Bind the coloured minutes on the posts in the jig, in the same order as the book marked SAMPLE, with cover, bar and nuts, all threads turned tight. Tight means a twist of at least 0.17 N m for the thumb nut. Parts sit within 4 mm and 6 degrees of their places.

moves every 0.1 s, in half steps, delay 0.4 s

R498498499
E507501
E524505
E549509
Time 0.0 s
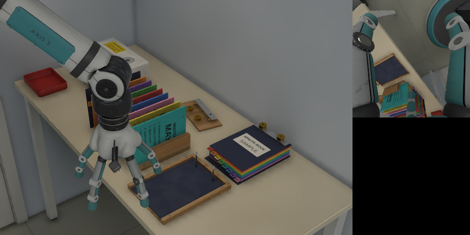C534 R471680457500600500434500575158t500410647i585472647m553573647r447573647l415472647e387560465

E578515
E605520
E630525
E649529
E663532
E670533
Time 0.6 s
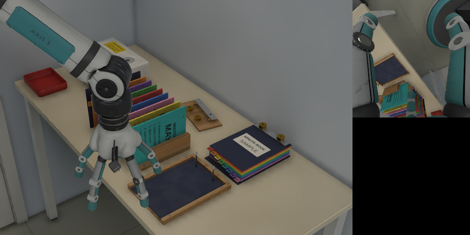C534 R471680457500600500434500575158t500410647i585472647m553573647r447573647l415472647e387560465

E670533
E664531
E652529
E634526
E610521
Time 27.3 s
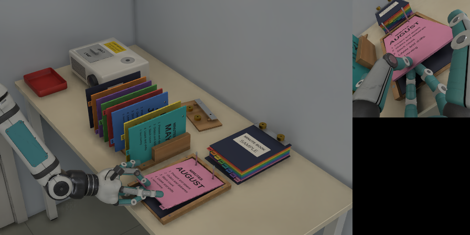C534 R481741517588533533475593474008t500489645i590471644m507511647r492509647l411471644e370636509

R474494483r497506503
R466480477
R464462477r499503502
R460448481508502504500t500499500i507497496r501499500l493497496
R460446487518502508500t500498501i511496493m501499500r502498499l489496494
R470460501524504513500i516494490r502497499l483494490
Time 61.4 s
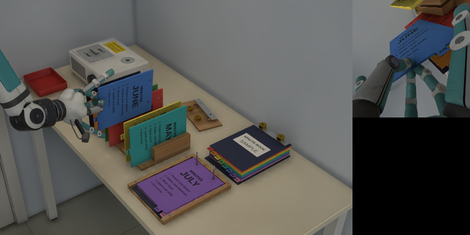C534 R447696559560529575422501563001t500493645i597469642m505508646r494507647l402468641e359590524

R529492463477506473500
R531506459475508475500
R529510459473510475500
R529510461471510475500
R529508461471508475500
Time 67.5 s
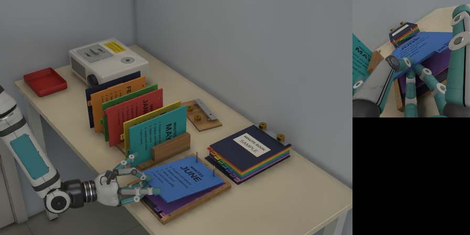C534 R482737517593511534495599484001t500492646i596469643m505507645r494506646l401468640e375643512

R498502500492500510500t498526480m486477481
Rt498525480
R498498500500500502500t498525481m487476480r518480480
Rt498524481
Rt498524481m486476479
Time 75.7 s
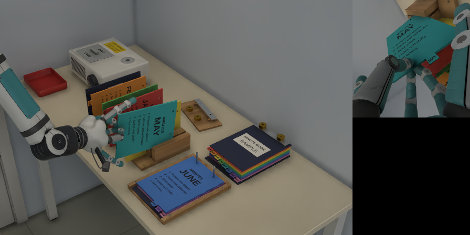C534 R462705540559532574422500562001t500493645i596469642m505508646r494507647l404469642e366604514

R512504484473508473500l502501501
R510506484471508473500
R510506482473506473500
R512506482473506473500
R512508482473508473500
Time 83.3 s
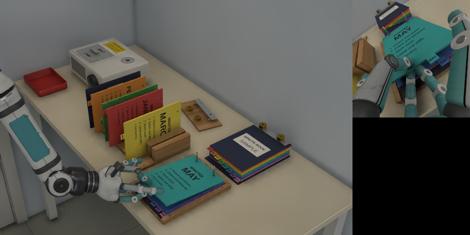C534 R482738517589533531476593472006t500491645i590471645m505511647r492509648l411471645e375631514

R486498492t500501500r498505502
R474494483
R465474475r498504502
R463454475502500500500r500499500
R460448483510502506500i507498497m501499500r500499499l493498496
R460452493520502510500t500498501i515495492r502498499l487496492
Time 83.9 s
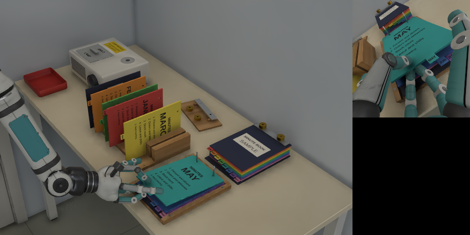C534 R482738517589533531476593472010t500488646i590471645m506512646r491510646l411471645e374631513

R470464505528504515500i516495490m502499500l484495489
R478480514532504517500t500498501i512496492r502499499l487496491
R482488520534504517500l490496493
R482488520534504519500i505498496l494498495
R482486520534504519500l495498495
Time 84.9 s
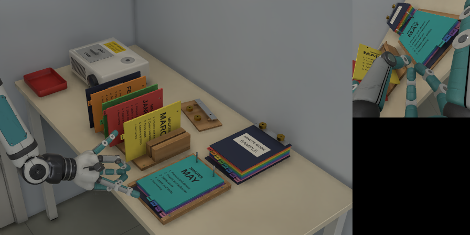C534 R466725516584537540456589510012t500487646i608465634m508511646r492512647l391465633e368612510

R482488520534504517500l495499495
R480490522534504519500
R477490532534506519500
R473490541532508517500
R469492555532508517500
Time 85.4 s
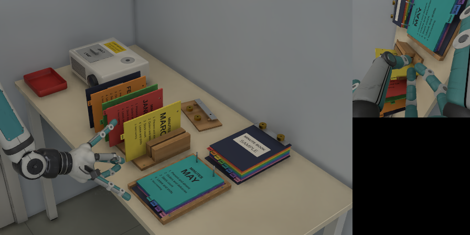C534 R462722522580537547443573538012t500487646i609465633m508511646r492512647l392465634e367609510

R465494569532510519500
R460496585530512519500
R458498595528512519500
R456500599528512517500
R456498599526514517500
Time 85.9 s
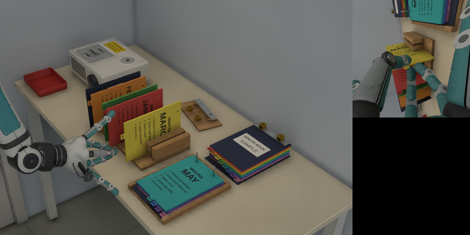C534 R455720532577535554436547561012t500487646i609465633m508511646r492512647l392465633e366606513

R456500595524514517500
R460500587522512514500t500499500
R469500569518508512500
R477498550514506508500
R485498526
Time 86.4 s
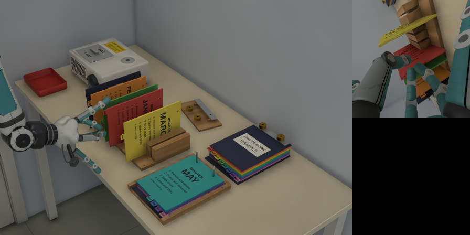C534 R445720557578534553440517578012t500487646i609465633m508511646r492512647l392465633e367601528

hold
hold
hold
hold
R506500504
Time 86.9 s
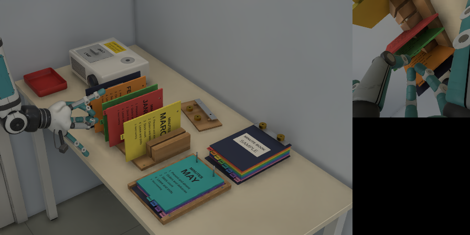C534 R437720573579534552445500584012t500486646i609465633m508511646r492512647l392465633e367599540

R514502510
R520502514500500502500
R524500517
R522500514
R518500512
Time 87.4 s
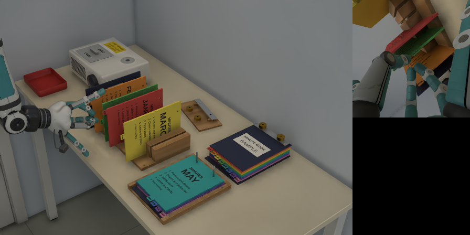C534 R438720573578534552445500583012t500486646i609465633m508511646r492512647l392465633e368599541

R516500512
R514498512
R506498506
hold
hold
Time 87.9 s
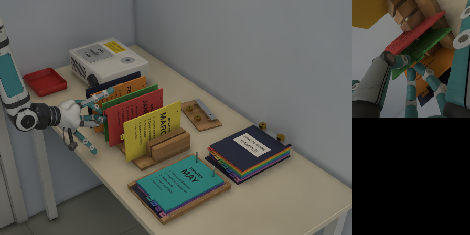C534 R444721577578535552445500583012t500486646i609465633m508511646r492512647l392465633e368601544

Rt500503500m498497500r502497500
Rt500504500m497496500r503496500
Rt500504500r503496500
Rt500504501m497496500r503495500
Rt500503500m496495501r504495501
Rt500504498m496495498r505494498l496498496
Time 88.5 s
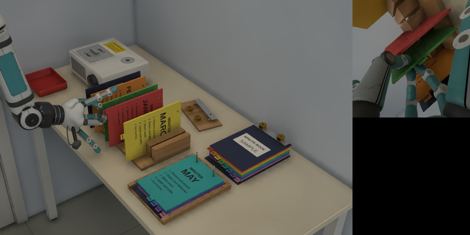C534 R446721579578535552445500583012t500486646i609465633m508511646r492511647l392465633e369602545

Rt500515489i501500499m491488489r510488489l498499498
Rt500525480i498501502m485481480r515481480l501500501
R494490496t500528478i495501504m484480479r516480479l504501504
R486474490i495501504l505502504
R478458486t500526480i495501504m484480481r516479481l505502504
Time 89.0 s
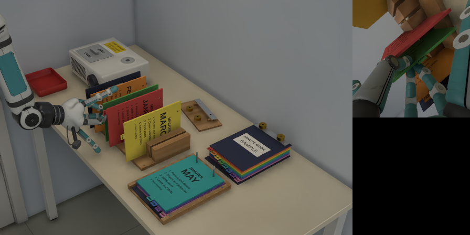C534 R446721579578535552445500583004t500489648i609465633m506507649r493507649l391465633e369602545

R474452483i496502503m484480482l506502504
R474450481i496501503
R474448481
R478438484502500496500i498501501l505501503
R484424488506500492500
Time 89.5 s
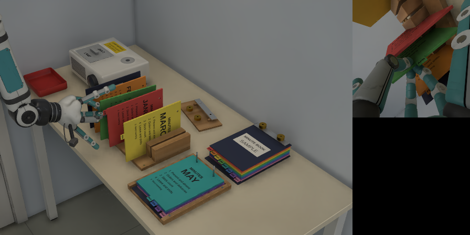C534 R443717577578535552445500583001t500492645i604466637m506506646r495507646l396466637e366597543

R490410494510500486500r515479481l505502503
R498400500512500480500i497501502
R506396500512500478500i495501503
R512398496511498476500
R522424480499500476500i498501501l502500501
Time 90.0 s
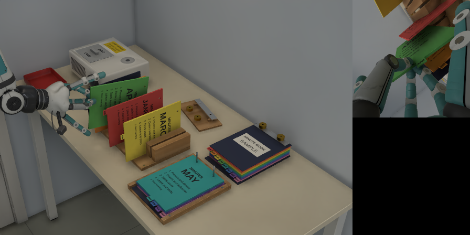C534 R438701573579532552445500584001t500492645i599468641m506506646r495507647l404468642e356584540

R533468461482502478500
R539498447472502477500i499501500
R539510443468502479500
R539512443468504479500i497501501
R539510445468504479500i496501502
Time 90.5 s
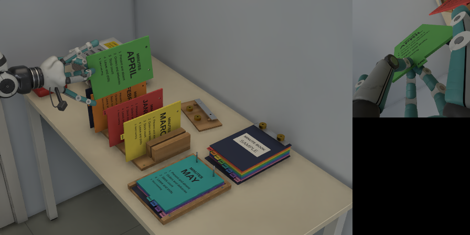C534 R441676571583513554445505583001t500492645i594469643m506507646r495507647l407470644e346575539

R539510447468502479500
R539510445468502479500
R539510445468504479500
R539510445466504481500
R539510445466504481500
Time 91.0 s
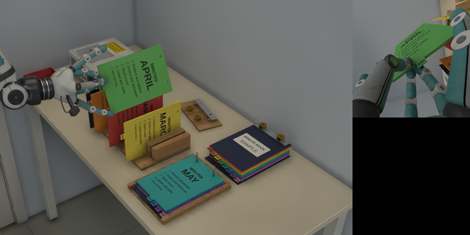C534 R452678557587512549451538578001t500492645i592471644m506506646r495507647l408470644e351580532

R537510445468504479500
R537512445468504479500t500527479r515479482
R537514447468504479500
R535522451468504481500
R531534455468504481500
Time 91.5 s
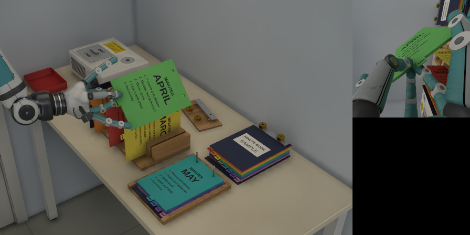C534 R464681542590511543462568562001t500492645i589471645m506506646r495507647l408470644e357587526

R527552461466504479500
R523570466466504479500
R517586472468504479500
R512596478468504479500
R510598480470504481500
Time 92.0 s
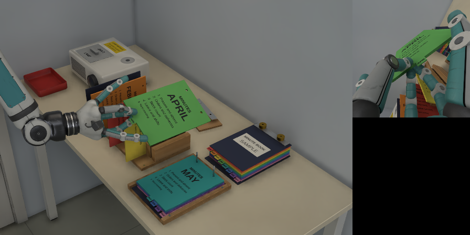C534 R474688528592507538477589539001t500492645i589471645m505507646r495507647l408470644e363597519

R510592482472504483500t500527478m485480483r514479482
R506580484476502485500
R504560488480502488500
R502536492488502492500
R500514498
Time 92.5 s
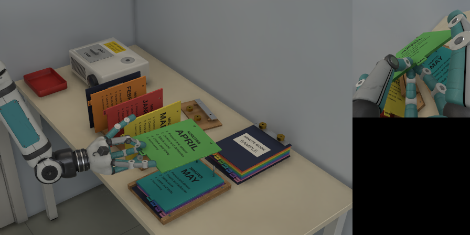C534 R480711520594501534496599510001t500492645i589471645m505507646r494507647l408470644e373622514

hold
R498496500500500498500
hold
hold
R498498500
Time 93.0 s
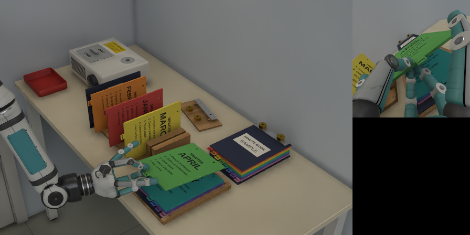C534 R481726517594498533504600495001t500492645i589471645m505507646r494506647l408470644e375638512

R500500500
Rt500528477r515480483
hold
hold
R496500500502502500500
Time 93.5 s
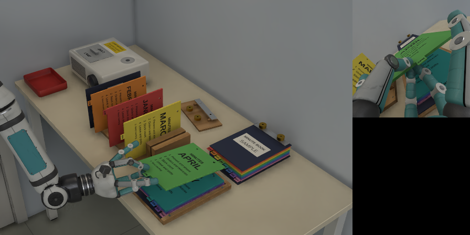C534 R482726517594497533505600495001t500492645i589471645m505507646r494506647l408470644e375639512

R496504500
R496506502
R498508500
R498510500
R498510500
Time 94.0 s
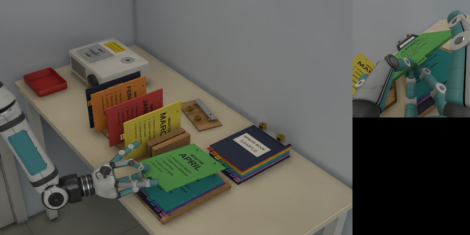C534 R482727517595497532504600496001t500492645i589471645m505507646r494507647l408470644e375639512

R496510500
R496508500
R498504500
hold
hold
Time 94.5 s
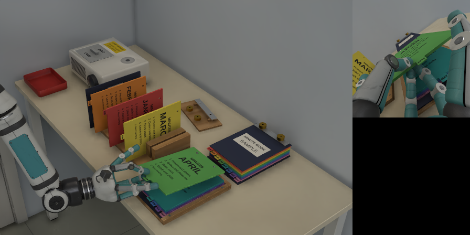C534 R482730517595497532504600496001t500492645i589471645m505507646r494507647l408470644e375642512

Rt500528476m486480483r514480483
hold
R498498500
R498502500500500500500
R498504502498500502500
R498506502496500504500
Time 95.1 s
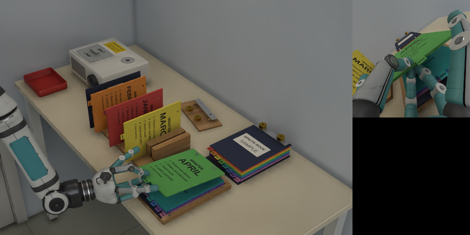C534 R482732517595497532504600496001t500492645i589471645m505507646r494507647l408470644e375644512

R498506500494500508500
R498506500492500512500
R498504500488500516500
R496506500486500520500
R496504500484500522500
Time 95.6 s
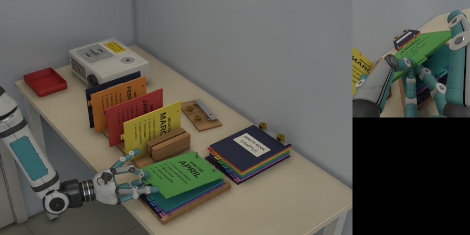C534 R482733517595501532501600494001t500492645i589471645m505507646r494507647l408470644e375644513

R496504500484500522500
R498502500486500520500
R498500500488500516500
R496498500492500510500
Rt500526479m488477482r516480482
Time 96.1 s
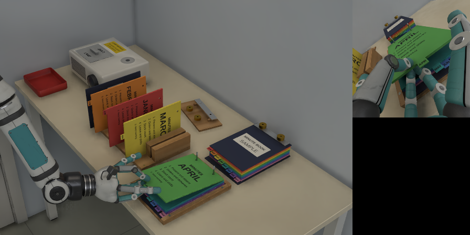C534 R482736517593521531484597481001t500493644i589471645m505508647r494507647l408470644e375636513

hold
R498496500
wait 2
Rt500514491m493487492r509489492
Rt500500499m500499500r500499500
Rt500499500m500501500r500501500
Rm500500499r500500499
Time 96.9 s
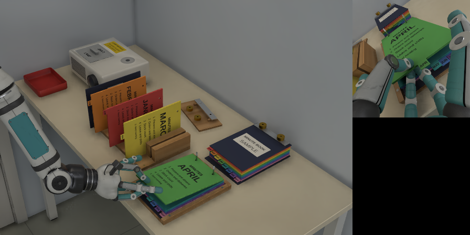C534 R482737517590532529475593474001t500493644i589471645m505509647r493507647l408470644e375629514

Rt500500499m500500499r500500499
Rm500500499r500501499
Rt500498499m501502499r499502499
Rt500497499r498503499
Rm501501500r498503500
Rt500499500
R492498496t500502501r498504502
R480498488
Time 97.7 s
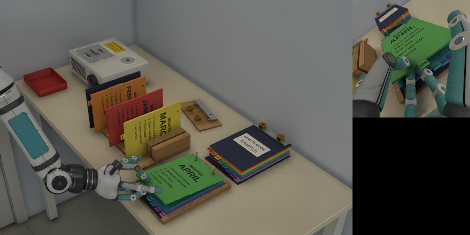C534 R482737517590532529475593474007t500490644i589471645m506511647r492509647l408470644e375629514

R470494481
R466490477t500501500r500500501
R465476475r501499500
R461454473502500502500t500499500i507498496m501500499r500499499l494498497
R460446481510502506500t500497501i513496492m501500499r501500499l488496492
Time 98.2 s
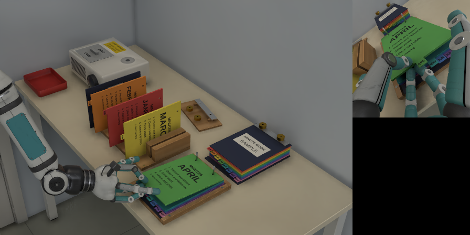C534 R479737516590533529475593474011t500490644i589471645m507512648r490512647l408470644e374629514

R466456497522502510500t500496502i518494488l485495490
R474472511530504515500i515495490m501500500l489497491
R482482518534504517500t500498501i511496491l491497492
R484488522534504519500t500499501i507497494m500499500r501499500l493498494
R486488522534502519500
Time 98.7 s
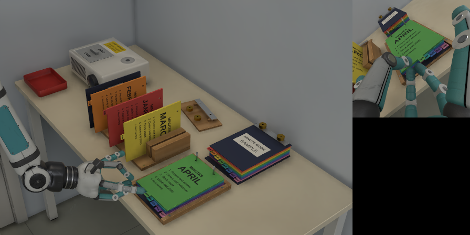C534 R469728510589534530472594479011t500489645i597469641m508512647r491512647l401467640e370618509

R486488522534502517500
R484490522534504517500
R484488522534504517500
R486486522534504517500
R484488520534504519500
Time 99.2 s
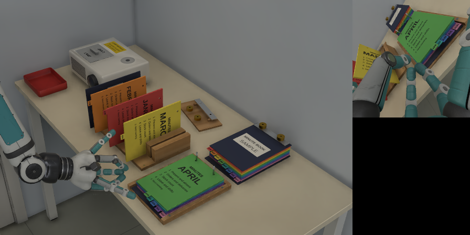C534 R465724515585537538456589509012t500486647i613463629m508512647r492511647l388463629e367611509

R484490522534504519500
R484490522534504517500
R485490524534504517500
R487490526534504519500
R489492530534504519500
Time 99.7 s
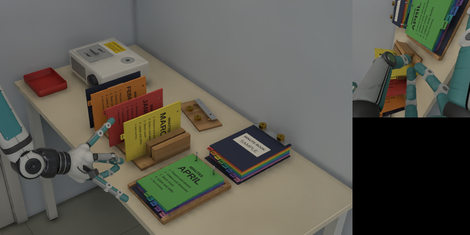C534 R461722521580538546443573538012t500486647i613463629m508511647r492511647l387463629e366608510

R489494536532506519500
R491496540532506521500
R493496546532506521500
R495500548530506523500
R497500548528508523500
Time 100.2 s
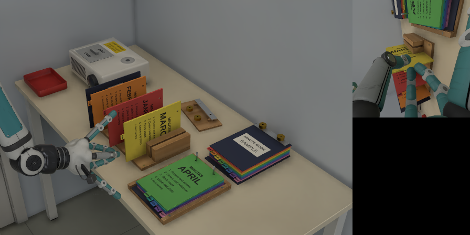C534 R458720528576535554435547560012t500486647i613463629m508511647r492511647l387463629e366607511

R497500548526508521500
R497500542524506517500
R497500532518504512500
R498498520512502508500
hold
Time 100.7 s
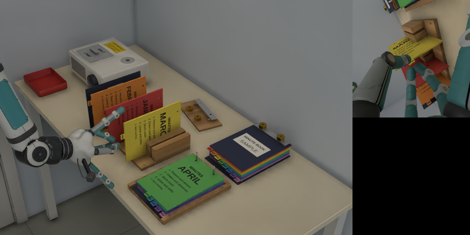C534 R457720541573535559434514573012t500486647i613463629m508511647r492511647l387463629e368607516

hold
hold
R504498504
R512498512
R518500516
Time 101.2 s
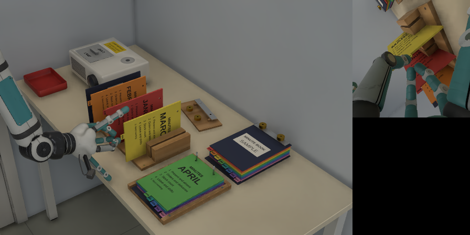C534 R457721547571534561435500576012t500486647i613463629m508511647r492511647l387463629e369607520

R520500516
R518500516
R516498514
R514498512
R512498510
R506498506
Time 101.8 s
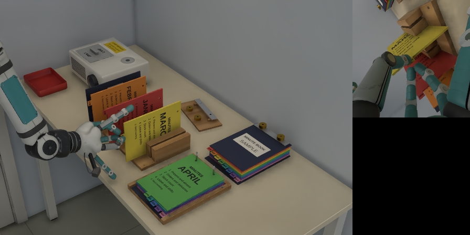C534 R461721550571534561435500576012t500486647i613463629m508511647r492511647l387463629e370609522

hold
hold
Rt500504500m498497500r502497500
Rt500505500m497496500r503496500
Rt500506500m497496500r503495500
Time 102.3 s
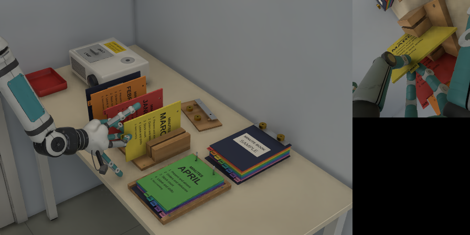C534 R465721553571534561435500576012t500486647i613463629m508511647r492511647l387463629e372611524

Rt500506500m497495500r504494501
Rt500502499m498498499
Rt500512492i498501502m493491493r508490492l502501502
Rt500522483i495502504m487483485r514482482l504502504
Rt500529476i494502505m484479479r517478476l506502505
R492488498t500527478i494502505m485480481r516479478l506502505
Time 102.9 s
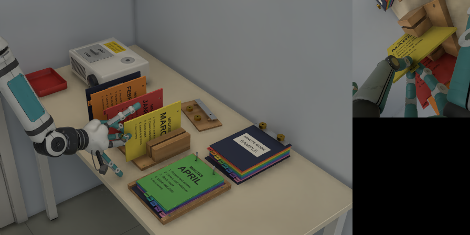C534 R465721553571534561435500576005t500490648i613463629m507509648r493508649l387463629e371611524

R484470492t500527479i494502505m485479481r517478479l506502505
R476456485i494502505l506502505
R474452481t500526480i494502504l506502505
R474448481500500500500i494502504m485478482l506502504
R474446481i494502504r517477479l503501502
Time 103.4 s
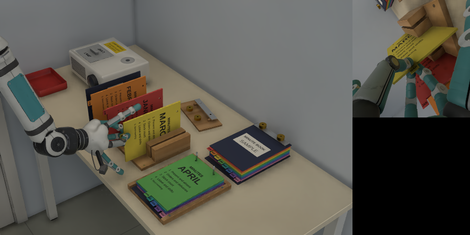C534 R465721553571534561435500576001t500493646i608465633m505507646r494507647l392465634e371610524

R478436486504500494500i493502504
R488424494510500484500i494502504l502500501
R500428494506500478500
R512450488495500472500i496502502l503501501
R518474482485500472500i499501500l503501501
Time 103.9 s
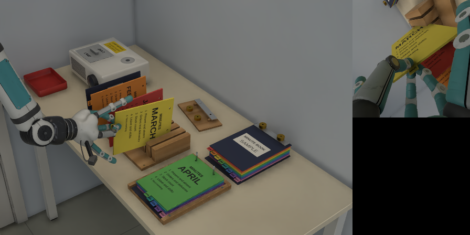C534 R458708548572535561435500576001t500493646i599468640m505508646r494507647l401468641e364598522

R518496478477502473500l503501502
R519504474471504475500i498500500l505502503
R519506474469504475500
R519506474469504475500m486478482l502501501
R517508474468504477500
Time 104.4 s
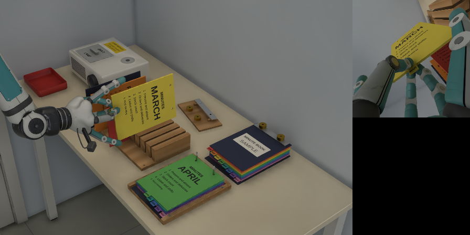C534 R460694545577521560436514576001t500493646i591470644m505508646r494507647l405469642e361593521

R517508474470504477500r517476478l501500500
R519506474471504475500
R519508474469504475500
R519506474468504477500l502500500
R517506474470504477500
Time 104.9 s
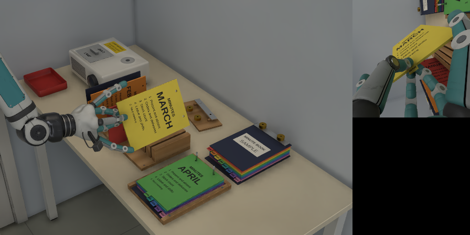C534 R466696538583520552445549568001t500493646i589471645m505507646r494507647l408470644e363596520

R517508472471504475500
R517512474469502475500
R517520476468504477500
R517528476470504477500
R515540476471504475500
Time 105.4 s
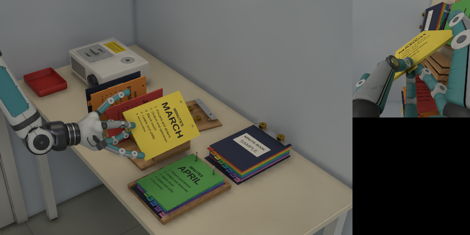C534 R471699531588517545459574553001t500492646i589471645m505507646r494507647l411471645e365601518

R512552478469504475500
R512560480469504475500
R512560480470504477500t500528479m487479483r516477479
R510560480472504479500
R508552482476502481500
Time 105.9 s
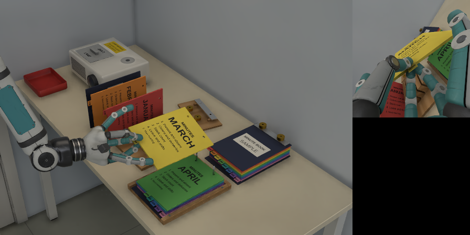C534 R477706523592508538480594527001t500492646i589471645m505507646r494507647l412471645e370613515

R506540486482502484500
R504522492488502490500
R500508498
hold
Rt499528477m488479483
